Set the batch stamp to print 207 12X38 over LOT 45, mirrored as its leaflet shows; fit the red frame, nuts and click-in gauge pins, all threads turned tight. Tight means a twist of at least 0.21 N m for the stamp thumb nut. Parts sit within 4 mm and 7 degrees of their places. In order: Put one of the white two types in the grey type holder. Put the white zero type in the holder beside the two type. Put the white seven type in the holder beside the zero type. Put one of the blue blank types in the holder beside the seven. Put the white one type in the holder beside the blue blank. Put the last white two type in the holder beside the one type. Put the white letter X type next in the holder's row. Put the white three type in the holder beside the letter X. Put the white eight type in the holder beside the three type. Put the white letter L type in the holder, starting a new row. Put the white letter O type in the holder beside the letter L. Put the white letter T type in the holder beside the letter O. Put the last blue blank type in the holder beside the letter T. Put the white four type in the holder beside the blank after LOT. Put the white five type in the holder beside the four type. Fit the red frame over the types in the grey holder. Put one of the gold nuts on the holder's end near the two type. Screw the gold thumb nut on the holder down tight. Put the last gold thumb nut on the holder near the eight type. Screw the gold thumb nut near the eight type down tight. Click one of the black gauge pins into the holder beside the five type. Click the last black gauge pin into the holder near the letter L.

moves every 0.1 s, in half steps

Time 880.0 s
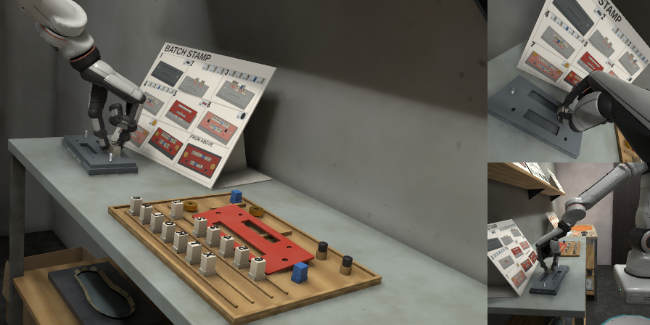C516 R434589560500600497587502550000t530549677i531583678m507558591r486554583l470553578e356474467

Rt506488500i499507500
Rt499498500i500504500
Rt496504500i500501500
Rt495506500
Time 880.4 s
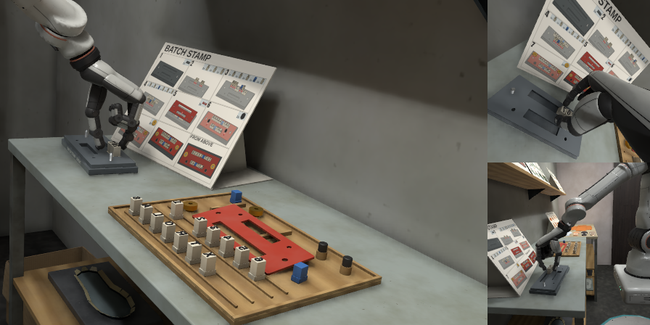C516 R434589560500600497587502550013t532540677i530591678m507558591r486554583l470553578e356474467

Ri500499500
Rt498501500
hold
hold
R500474497499502499500
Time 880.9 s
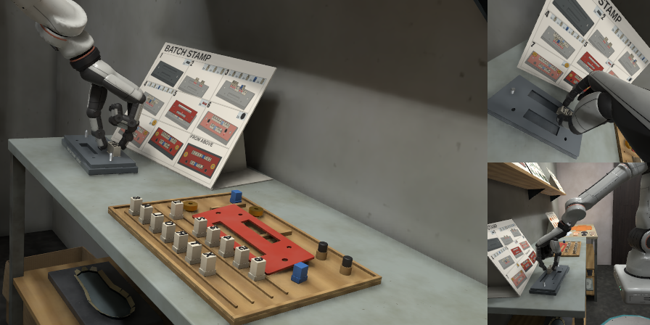C516 R434588560500600497587502550009t529544677i530590678m507558591r486554583l470553578e356474467

R507450493500506500500
R541448470501524501500
R578464444501546501500
R601480427500560503500
